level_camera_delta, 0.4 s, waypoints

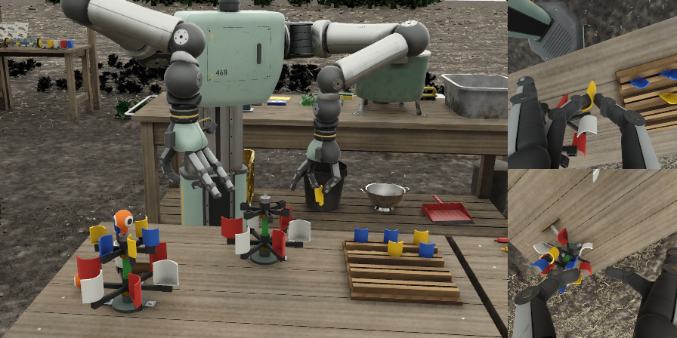R -145 416 1141, -1 100 1, 84 1 -54, 34, tips 0 -27 129, 23 102 129, 0 25 131, -23 101 131. L 196 546 1482, -2 100 1, 89 2 -45, 0, tips 0 10 144, 23 -89 140, 0 -5 146, -23 -78 145. Base. Camera 1550, 0 31 95, 100 -1 0

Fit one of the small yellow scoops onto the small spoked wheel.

R500500500500500500501t500500500i500500501m500501500r500502498 L424464505498422503501t500485493i500500500m500522487r500500500 B500500500
